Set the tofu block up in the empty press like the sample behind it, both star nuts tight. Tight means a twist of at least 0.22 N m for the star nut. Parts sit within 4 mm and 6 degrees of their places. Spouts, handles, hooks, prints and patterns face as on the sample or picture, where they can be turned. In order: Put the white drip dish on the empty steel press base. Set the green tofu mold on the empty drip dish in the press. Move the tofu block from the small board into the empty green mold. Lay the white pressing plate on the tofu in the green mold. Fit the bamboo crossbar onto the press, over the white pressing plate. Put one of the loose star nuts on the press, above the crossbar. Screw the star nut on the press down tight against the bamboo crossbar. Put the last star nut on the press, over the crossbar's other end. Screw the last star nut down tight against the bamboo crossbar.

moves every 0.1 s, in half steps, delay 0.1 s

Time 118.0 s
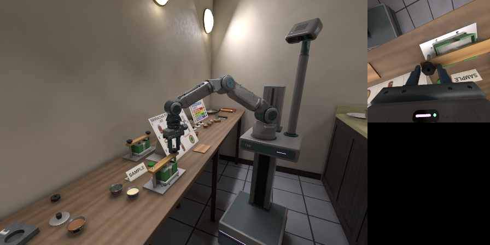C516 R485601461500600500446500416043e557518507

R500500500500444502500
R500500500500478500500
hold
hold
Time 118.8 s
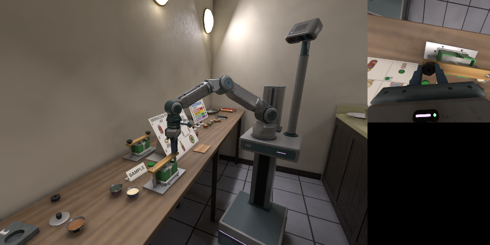C516 R485601461500600500473500404030e556518508

R500500500500598500500
R500500500500610500500
R500500500500614500500
R500500500500614498500
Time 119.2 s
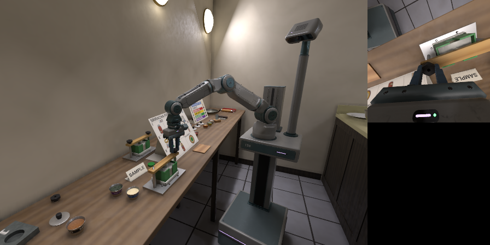C516 R485601461499600500417499444030e559517503

R500500500500614500500
R500500500500610500500
R500500500500586498500
R500500500500556500500
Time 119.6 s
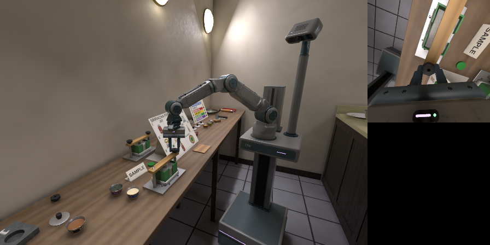C516 R485601461499600500402499520030e561516499

R500500500500540500500
R500500500500538498500
R500500500500538498500
R500500500500538500500
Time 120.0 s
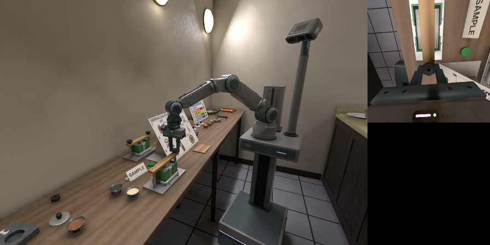C516 R485601461499600500413499549030e562516497

R500500500500538500500
R500500500500538498500
R500500500500488500500
hold
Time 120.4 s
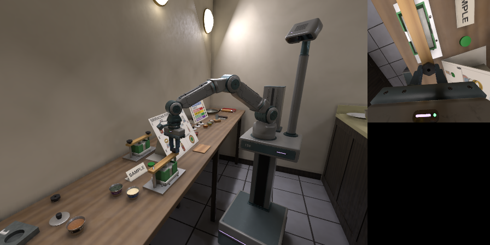C516 R485601461499600500428499569030e562516497

hold
hold
hold
R500500500500540500500
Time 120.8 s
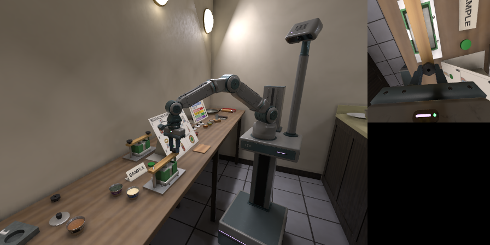C516 R485601461499600500420499560030e562516497

R500500500500584498500
R500500500500608498500
R500500500500612498500
R500500500500614498500
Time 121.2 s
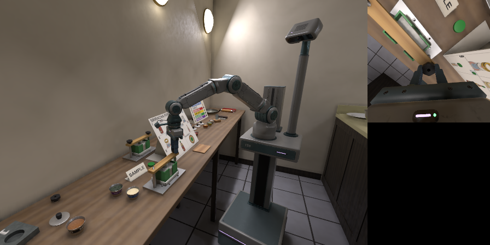C516 R485601461499600500476500597030e564516493

R498500500500616498500
R498500500500616498500
R498500500500616500500
R498500500500614500500
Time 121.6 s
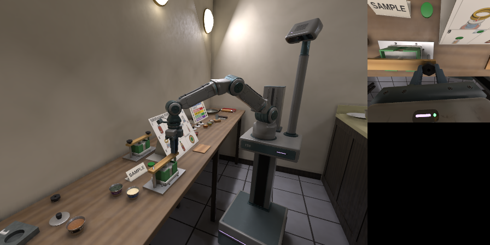C516 R485601461500600500556500583030e566518488

R498500500500614500500
R498500502500614500500
R498500502500616500500
R498500502500616500500
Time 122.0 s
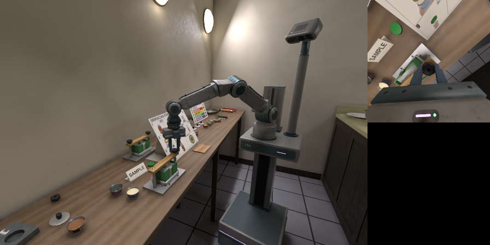C516 R485601461500600500599500515030e567519483

R498500502500614500500
R498500502500612500500
R498500502500602500513
R498500502500564500500
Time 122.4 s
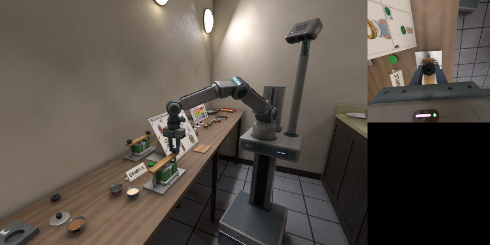C516 R485601461499600500580500441030e569521479

hold
hold
R502500500502494500500
R502500500502462500500
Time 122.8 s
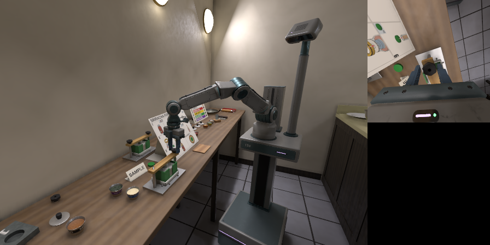C516 R485601461499600500575500433043e569522479

R500500500500426500500
R500500500500402500500
R500500500500392500500
R500500500500386500500
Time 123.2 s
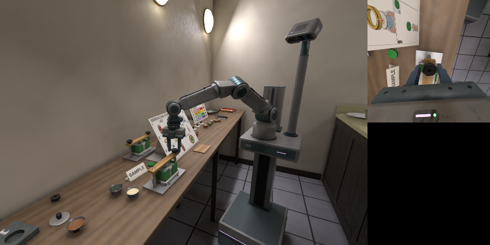C516 R485601461499600500600501491043e568520482

R500498500500384500500
R500500500500384500500
R502500500500386500500
R500500500500386500500
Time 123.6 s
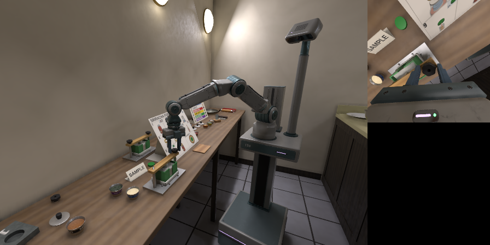C516 R485601461499600500574500567043e566518487

R500498500500386500500
R500500500500386500500
R500500500500384500500
R500500500500384498500
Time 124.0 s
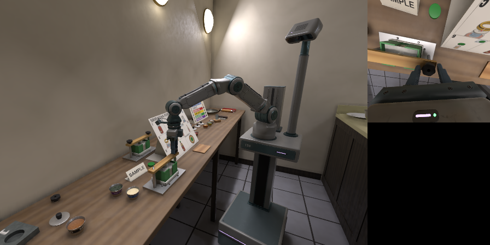C516 R485601461499600500500500600043e564517492

R500500500500386500500
R500500500500386500500
R502498500500386500500
R500500500500386500500
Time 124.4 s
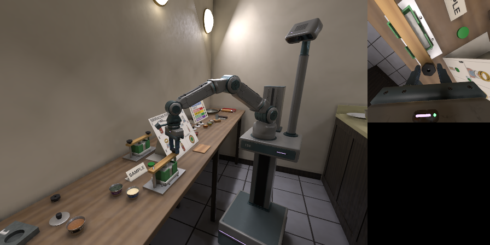C516 R485601461500600500426500568043e562517496

R500500500500384500500
R500500500500384500500
R500498500500386500500
R500500500500386500500
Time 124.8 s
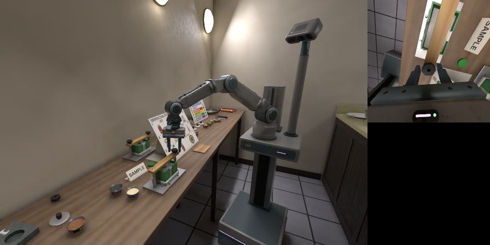C516 R485601461500600500400500491043e559517501

R500500500500386500500
R500500500500384500500
R500500500500386500500
R502500500498394500500
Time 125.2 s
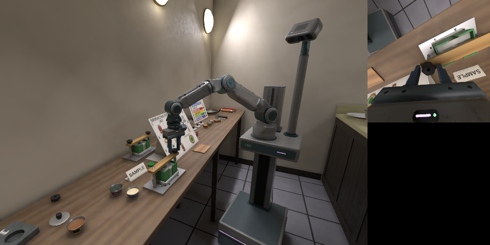C516 R485601461500600500439500421043e557518506

R502500500498408500500
R500498500500444500500
hold
hold
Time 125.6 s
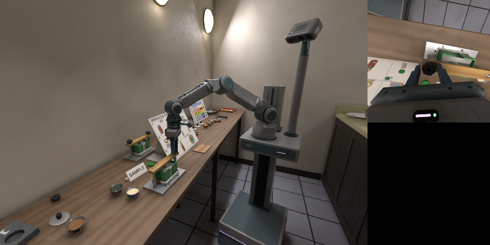C516 R485601461500600500478500402043e556519508

R500500500500500500500
hold
hold
R500500500500500500474
R500500500500508500500
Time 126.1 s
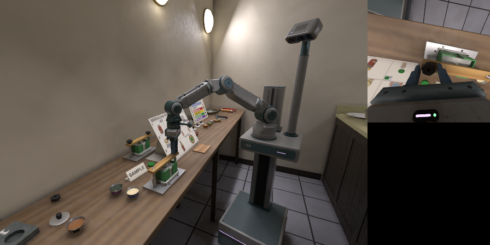C516 R485601461500600500479500402042e556519508

R500500500500538500500
R500500500500572500500
R500500500500598500500
R500500500500610500500
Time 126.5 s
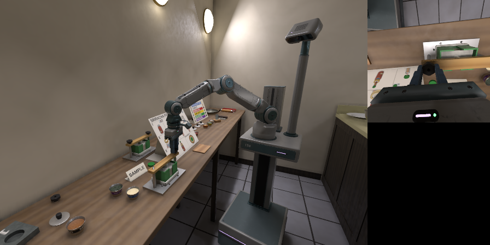C516 R485601461500600500438500421030e557518506

R500500500500614500500
R500502500500616500500
R500502500500616500500
R500502500500614500500
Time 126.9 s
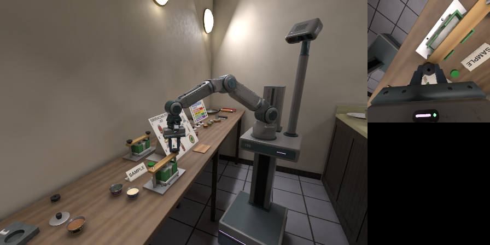C516 R485601461500600500400500493030e560517501

R500502500500614500500
R500502500500616500500
R500502500502616500500
R500502500502614500500
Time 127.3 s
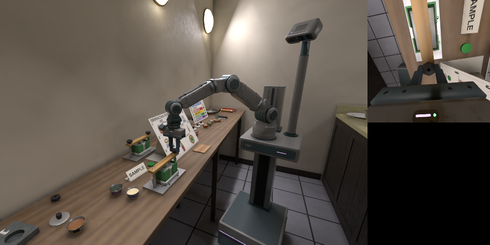C516 R485601461499600500427500569030e562516496

R500502500500614500500
R500502500500616500500
R498502500500616498500
R498502500500610498500
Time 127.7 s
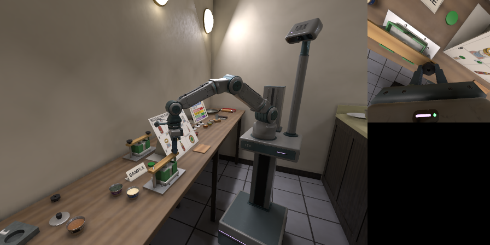C516 R485601461499600500502500600030e564517491

R498502500500584500500
R498502500500556500500
R498502500500542500500
R498502500500538500500
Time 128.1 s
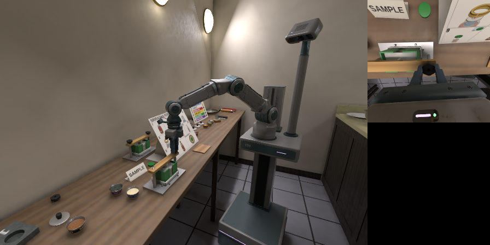C516 R485601461500600500548500588030e565518489

R498502500500538500500
R498502500500536500500
R498502500500536500500
R498502502500538502500
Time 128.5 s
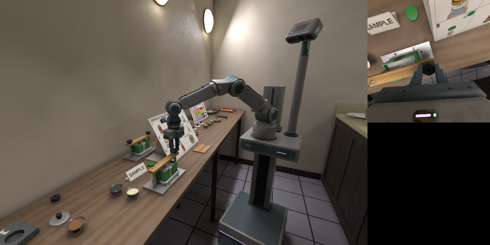C516 R485601461500600500570500572030e566518487

R498502502500538502500
R498502502500538500500
R498502502500538500500
R498502502500542500500
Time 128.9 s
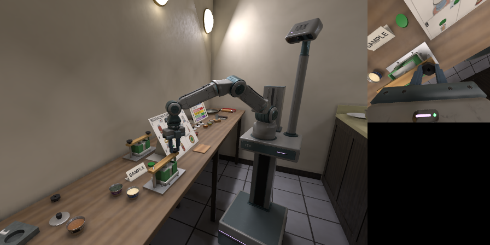C516 R485601461500600500587500550030e566519485

R498502502500568500500
R498502502500596500500
R498502502500612500500
R498502502502614500500
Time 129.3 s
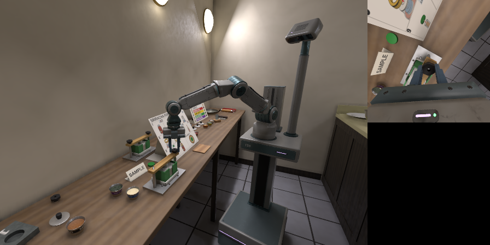C516 R485601461500600499599500490030e568520482

R500502502502606500500
R500502502502592500513
R500502502502556500500
R500502502500522500500
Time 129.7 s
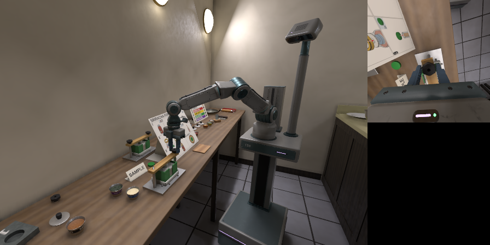C516 R485601461500600500575500433043e569522479

hold
R500498500500494500500
R500498500500462500500
R500500500500426500500
